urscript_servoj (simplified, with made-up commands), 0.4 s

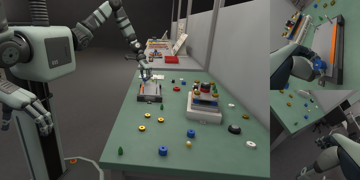R joints 163 13 -57 127 -46 -16 -56, 372 -389 1030, 0 1 -100, 94 34 0, 81, tips 13 -10 103, 18 89 104, 3 90 105, -11 90 102. L joints 148 31 -34 117 -32 -8 -67, 429 365 925, 0 -1 -100, -86 51 -1, 21, tips 13 -22 104, 20 -56 105, 5 -55 105, -9 -36 47. Torso joints 723. Base. Camera 706 -613 1248, -31 88 -37, 94 33 1
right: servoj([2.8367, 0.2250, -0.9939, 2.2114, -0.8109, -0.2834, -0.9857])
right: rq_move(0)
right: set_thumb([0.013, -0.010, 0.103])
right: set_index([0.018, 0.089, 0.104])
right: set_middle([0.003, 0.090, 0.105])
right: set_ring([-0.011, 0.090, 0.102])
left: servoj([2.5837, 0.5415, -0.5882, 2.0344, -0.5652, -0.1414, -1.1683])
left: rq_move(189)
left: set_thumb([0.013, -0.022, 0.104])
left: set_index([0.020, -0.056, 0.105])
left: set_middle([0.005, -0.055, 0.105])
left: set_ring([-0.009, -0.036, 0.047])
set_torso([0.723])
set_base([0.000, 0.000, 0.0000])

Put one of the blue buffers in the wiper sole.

left: servoj([2.5291, 0.5693, -0.5650, 2.0200, -0.5690, -0.1073, -1.1908])
left: rq_move(235)
left: set_thumb([0.013, -0.026, 0.104])
left: set_index([0.020, -0.054, 0.105])
left: set_middle([0.005, -0.054, 0.105])
